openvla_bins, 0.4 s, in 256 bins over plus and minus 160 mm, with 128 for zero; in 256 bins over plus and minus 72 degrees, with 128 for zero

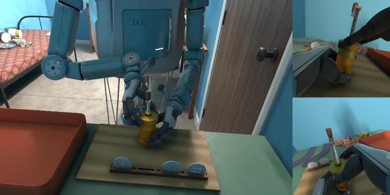R 2 61 642, 58 81 -12, -63 35 -70, 65, tips 14 5 124, 21 84 125, 4 85 125. L 5 133 689, -80 60 -3, -27 -31 91, 54, tips 17 -14 124, 21 -82 125, 4 -85 126. Base. Camera 490, 3 -86 -51

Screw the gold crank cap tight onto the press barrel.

128 128 128 131 65 91 181 129 129 128 128 129 128 128 128 128 128 128 128 128 128 128 104 128 128 128 128 128 128 128 128 128 128 128 128
